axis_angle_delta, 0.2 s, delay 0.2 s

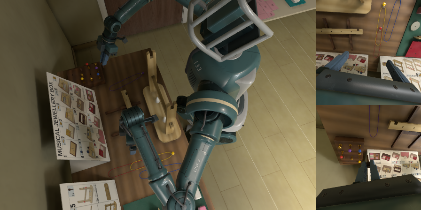R 586 -53 187, 29 40 -87, -79 62 2, 11. L 329 325 244, 13 5 -99, -35 94 0, 110. Base. Camera 155 563 1097, 11 -43 -90, -98 -21 -2

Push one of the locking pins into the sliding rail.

right position: -9.5 -0.4 3.0; rotation: 0.10 -0.01 0.99 26.4; gripper: 0.0
left position: 0.0 0.0 0.0; rotation: 0.90 -0.33 0.30 0.1
base: 0.0 0.0 0.0
